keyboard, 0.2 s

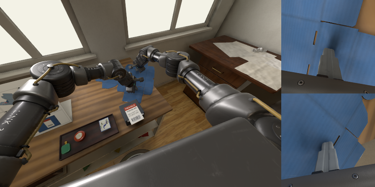R -35 546 720, -23 83 52, -60 -54 59, 0. L -35 546 481, 29 89 36, -12 40 -91, 0. Base. Head -18 52. Camera 1366, 0 78 62, 100 0 0

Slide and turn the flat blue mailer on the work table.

R> a3 s10 L> d23 s5
